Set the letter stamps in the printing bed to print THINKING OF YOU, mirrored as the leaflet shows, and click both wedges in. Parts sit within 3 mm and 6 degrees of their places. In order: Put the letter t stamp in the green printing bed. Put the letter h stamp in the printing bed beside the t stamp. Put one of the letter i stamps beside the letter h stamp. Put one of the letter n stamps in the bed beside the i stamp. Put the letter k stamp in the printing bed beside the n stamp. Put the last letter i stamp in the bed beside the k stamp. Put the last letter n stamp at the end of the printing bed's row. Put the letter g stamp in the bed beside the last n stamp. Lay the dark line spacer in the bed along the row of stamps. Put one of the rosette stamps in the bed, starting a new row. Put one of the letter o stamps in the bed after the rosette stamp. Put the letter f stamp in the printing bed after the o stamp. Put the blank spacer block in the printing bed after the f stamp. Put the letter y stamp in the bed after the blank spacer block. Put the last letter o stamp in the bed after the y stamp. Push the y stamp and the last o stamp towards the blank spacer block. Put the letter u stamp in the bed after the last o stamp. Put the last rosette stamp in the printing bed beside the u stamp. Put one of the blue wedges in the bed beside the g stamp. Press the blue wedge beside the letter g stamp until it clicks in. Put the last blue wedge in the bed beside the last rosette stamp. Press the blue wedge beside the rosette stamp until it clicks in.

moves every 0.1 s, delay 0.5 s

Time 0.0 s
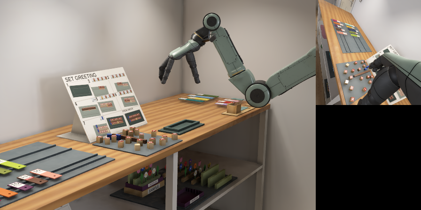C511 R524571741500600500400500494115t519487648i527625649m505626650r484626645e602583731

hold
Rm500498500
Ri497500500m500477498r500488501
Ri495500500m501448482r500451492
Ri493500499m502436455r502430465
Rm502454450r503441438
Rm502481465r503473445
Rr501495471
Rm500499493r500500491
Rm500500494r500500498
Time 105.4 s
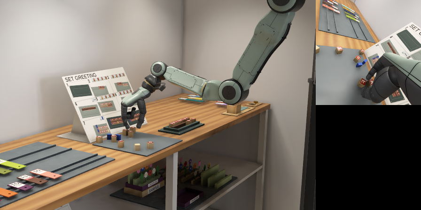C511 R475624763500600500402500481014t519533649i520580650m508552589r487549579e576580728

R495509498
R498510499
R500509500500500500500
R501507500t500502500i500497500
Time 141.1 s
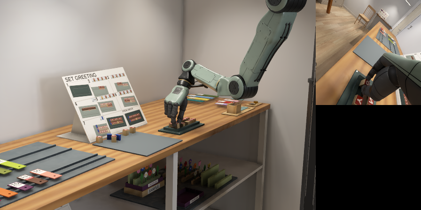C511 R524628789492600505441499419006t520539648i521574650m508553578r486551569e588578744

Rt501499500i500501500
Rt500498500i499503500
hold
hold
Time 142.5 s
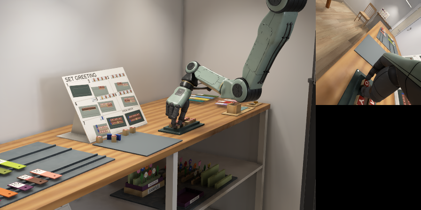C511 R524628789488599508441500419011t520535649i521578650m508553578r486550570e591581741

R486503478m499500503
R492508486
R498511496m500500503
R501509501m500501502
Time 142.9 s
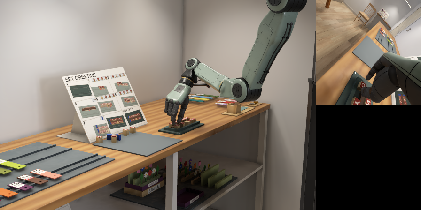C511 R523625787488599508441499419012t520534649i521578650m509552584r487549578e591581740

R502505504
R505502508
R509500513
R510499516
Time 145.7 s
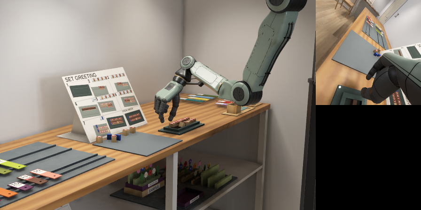C511 R509621781492599511419500442014t519533648i521579650m508553590r487549580e590583734

R457500471501525501500
R458501472501524501500
R459503472500524501500
R459504472500524501500
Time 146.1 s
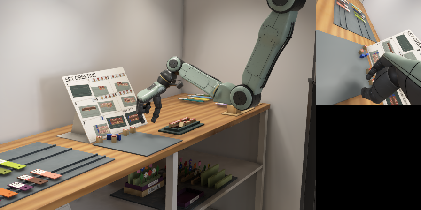C511 R489619767498599513402501480014t519533648i521579650m508553590r487549580e587585724

R459505472501524501500
R460505473501523501500
R463506475501522501500
R469506479501519500500
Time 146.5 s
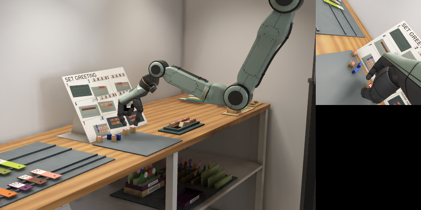C511 R470620755503599513402500518014t519533648i521579650m508553590r487549580e579583718

R475505482501515500500
R484503489501509501500
hold
hold
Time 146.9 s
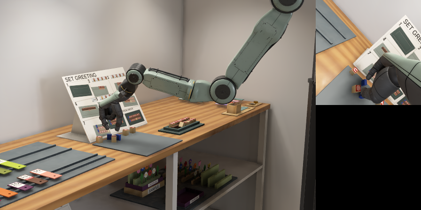C511 R452622743507599511415500552014t519533648i521579650m508553590r487549580e563576712

hold
hold
R497503502
R495507504500501500500
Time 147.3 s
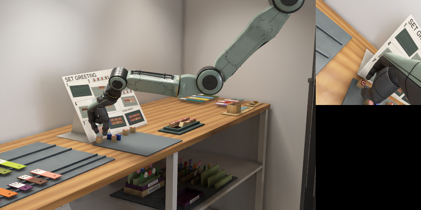C511 R443624737509599511426499567014t519533648i521579650m508553590r487549580e550567708

R496509503
R499511501
R500510500
R500507500t500501500i500498500
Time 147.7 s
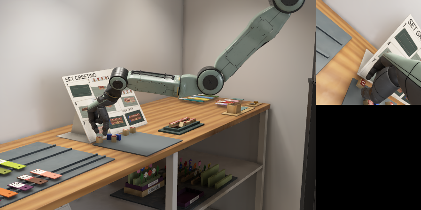C511 R443624737509599511426499567014t519533648i521579650m508553590r487549580e550567708

R500503500t500504500i500495500
hold
Rt500504500i500495500
Rt500503500
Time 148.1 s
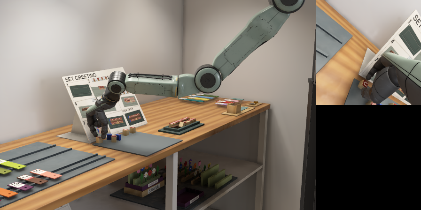C511 R442629739509599511427499568014t519533648i521579650m508553590r487549580e548565708

Rt500503500
Rt500502500i500496499m500500499r500500499
Rt500505499i501493498m500500496r500500496
R500499500
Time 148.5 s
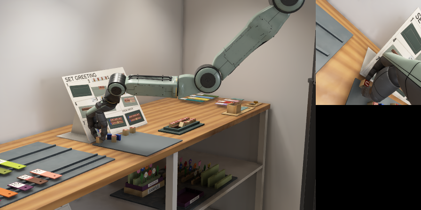C511 R442630739509599511427499568009t519536648i521575650m508553590r487549580e548565708

R500494500t501507498i501493498m500500496r500500496
R500488500m500500496r500500497
R500481500m500500496r500500497
R502478501500499500500m500500496r500500497
R510484506500495499500m500500496r500501497
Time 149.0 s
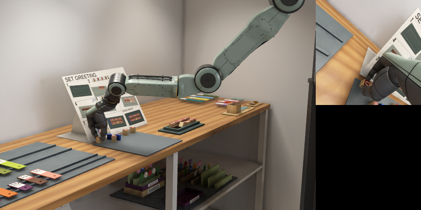C511 R442630739509599511427499568007t519537649i521573650m508553588r487549578e548565708

R519492512500489499500
R527494518500484500500
R534494522500481500500m500500498r500501498
R538495524499479500500
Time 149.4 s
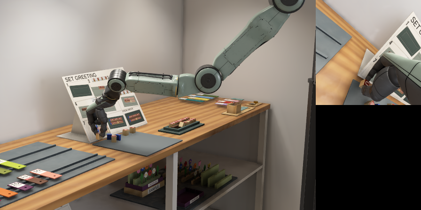C511 R442625739508599511427499568006t519538648i521572650m508553583r487549574e548565708

R540495526499477500500
R541496528500476499500
R541497528500476499500
R542498528499476499500
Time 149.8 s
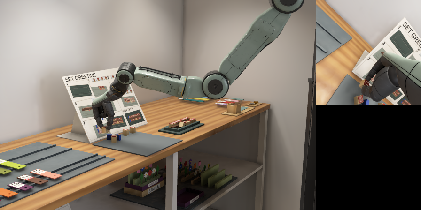C511 R449619743507599512417499556006t519538648i521572650m508553579r487550571e558573711

R543499528499475499500
R543500529499474499500
R545502530499474499500
R547503531499473499500
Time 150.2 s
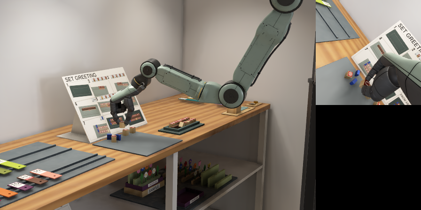C511 R467617754502599514403499524006t519538648i521572650m508553578r487550569e575582717

R548504532499472499500
R548506533500472499500
R547507532500473499500
R546508530499474499500
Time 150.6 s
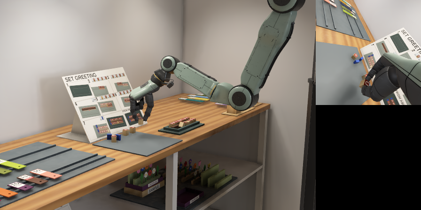C511 R486616766497599514401499486006t519538648i521572650m508553578r487550569e586585722

R538507526499478498500
R528506519499483498500
R516504511500490498500
R506502504
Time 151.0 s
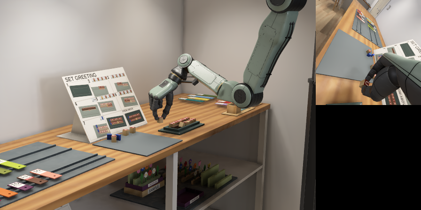C511 R507618779491599512416499446006t519538648i521572650m508553578r487550569e590584731

R501500501500500499500
hold
R500500500500500499500
R498502500498500496500
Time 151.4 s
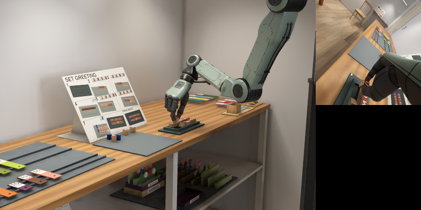C511 R524621789487599508438498421006t519538648i521572650m508553578r487550569e591581741

R496504501495500492500
R494507502493500490500
R494510502493500489500
R497509502496500492500
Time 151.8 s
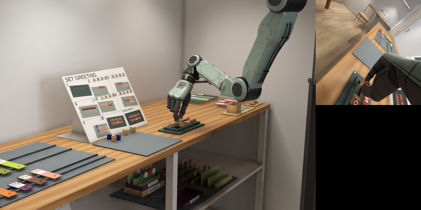C511 R525621790488599508441499420006t519538648i521572650m508553578r487550569e591580742

R499505501
R499502500
R498501501
R500502500503500506500
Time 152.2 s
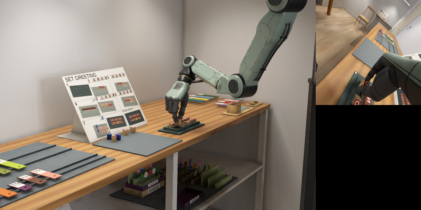C511 R524623790498600501441499420006t519538648i521572650m508553578r487550569e587577747

R504504497508500513500
R506505496508500513500
R505505497505500508500t501506499i501494499
R502505499503500504500t500503499i500498499
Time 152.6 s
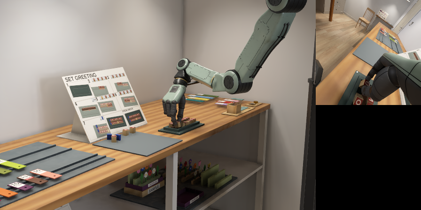C511 R524626791505600497441500420006t519538648i521572650m508553578r487550569e583574750

Rt500499500i500500499
Ri500501500
R500500500t500499500
Rt500499500i500501500
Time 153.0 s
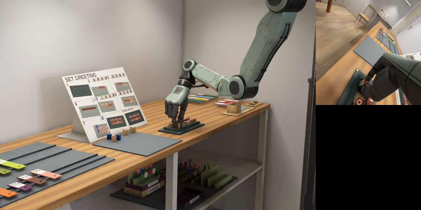C511 R524628790491599505441499420006t520538648i521572650m508553578r487550569e589579743

Rt500498500i499502500
Rt500497500i499503500
Rt500498500m500500501r500500501
Rt501500500
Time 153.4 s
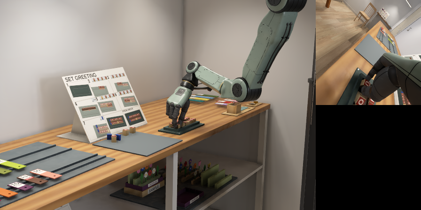C511 R524629790488599508441499420008t520536649i521573650m508553578r487550569e591580741

Ri500502500
Rt500501500i500502500
R500499500
R500496500
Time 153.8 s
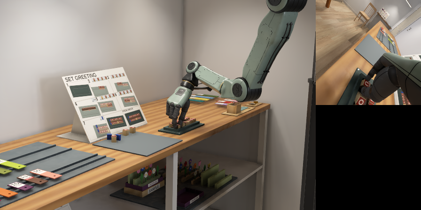C511 R524629790488599508441499420011t519534649i521575650m508553578r487550569e591580742

R500492500m500500502r500499503
R500489499m500499506r500498506
R496491493m500500505r500499506
R490495484m500501505r500499506
R487499479m500501504
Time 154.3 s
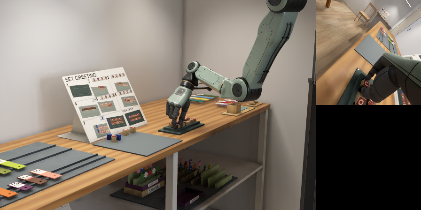C511 R524629790488599508441499420012t520534649i521578650m508553578r487550570e591580742

R487501478r500500503
R491506484m500500503
R496511494
R500510500m500500502
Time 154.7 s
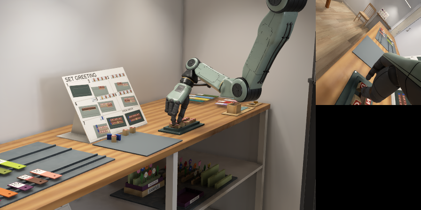C511 R523625788488599508441499420012t520534649i521578650m508553584r487549576e591581741

R502506502m500499502
R503503505
R505501509
R507499511t500499500
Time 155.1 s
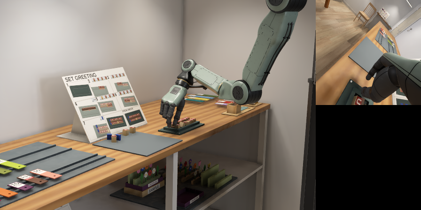C511 R518626781488599508441500420012t520535649i521578650m508553588r487549580e590582736

R507499511
R506500509
R504500506
R502499502
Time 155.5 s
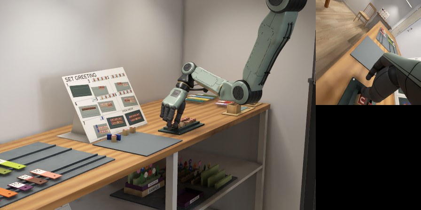C511 R519629782488599508441499420011t520535649i521578650m508552590r487549580e591582737

R500498500
R500498499
hold
hold
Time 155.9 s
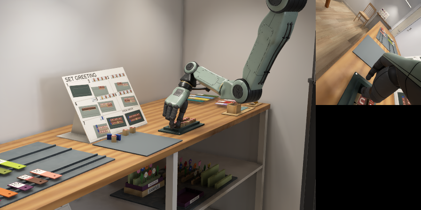C511 R522629787488599508441499420012t520534649i521578650m508552590r487549580e591581739

R498499498
R497499496
R497498495
R498498496
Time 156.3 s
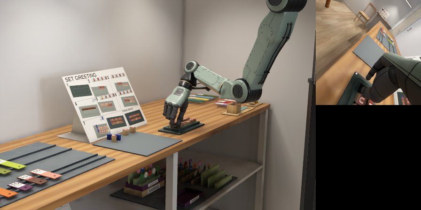C511 R522628787488599508441499420012t520534648i521578650m508552590r487549580e591581739

R499498497
hold
R500500500
hold
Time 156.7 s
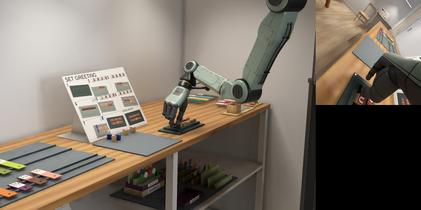C511 R521628786488599508441499420012t520534648i521578650m508552590r487549580e591581739

R500500501
R501500502
R503500504
R503500505
R503500505
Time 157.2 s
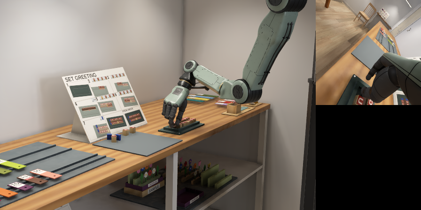C511 R521627785488599508441499420012t520534648i521578650m508552590r487549580e591582738

R503500504
R502500503
R501498501
R500497499
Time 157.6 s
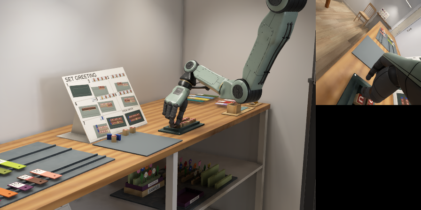C511 R522627786488599508441499420012t520534648i521578650m508552590r487549580e591581739

hold
hold
hold
R499495500
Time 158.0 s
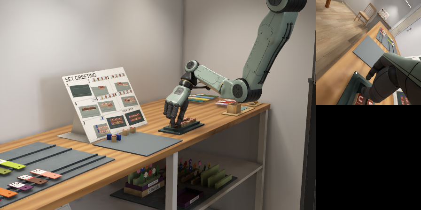C511 R523627787488599508441499419012t520534648i521578650m508552590r487549580e591581740

R499490499500501500500t500498500i500501500
R494491496499506500500
R488495491499512499500t500499500
R482495486499519499500
R477494482499525499500
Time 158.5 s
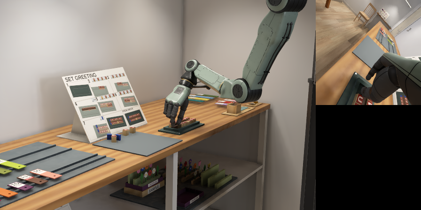C511 R523626787488599508441499420012t520534648i521578650m508552590r487549580e591581740

R473494480499529499500
R472495479499530500500
R472495479499530500500
R472496480499530500500
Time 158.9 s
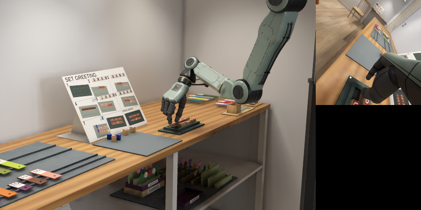C511 R519623785490599508430499428014t519532648i521579650m508552590r487549580e591582738

R473497480499529501500
R474497480499529501500
R474498481499529501500
R474499482500528501500
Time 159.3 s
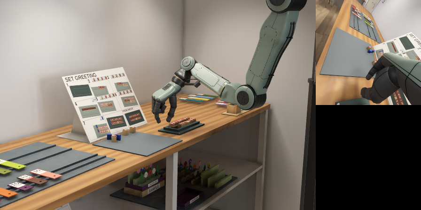C511 R507621776496600509406500465014t519532648i521579650m508552590r487549580e593586728

R475500482500527500500
R475500481499527501500
R475501481499527501500
R475502481499527501500
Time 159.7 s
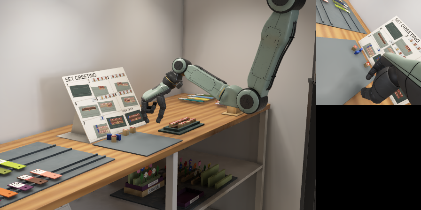C511 R495619768501600507400500510014t519533648i521579650m508552590r487549580e593587720

R475502481499527501500
R474502481500528501500
R474503481500529502500
R473504480499529502500
